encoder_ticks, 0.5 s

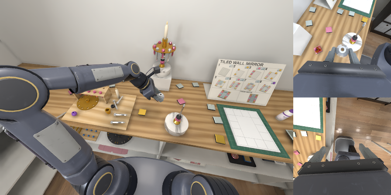R joints -3 -32 -27 88 -35 110 41, 117 -484 1192, 0 0 -100, -98 -21 0, 110. L joints -18 17 4 104 18 44 -66, 438 -6 1073, 17 -62 -77, -97 -26 0, 42. Torso joints 493. Base. Head 8 49. Camera 48 10 1504, 65 9 -75, 14 -99 0
2014,1684,1745,3044,1651,3298,2518,110,1844,2237,2096,3232,2247,2553,1295,42,493,0,0,2048,2140,2605

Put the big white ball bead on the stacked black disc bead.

2014,1684,1745,3044,1651,3298,2518,110,1694,2309,2137,3085,2218,2657,1384,37,493,0,0,2048,2140,2605
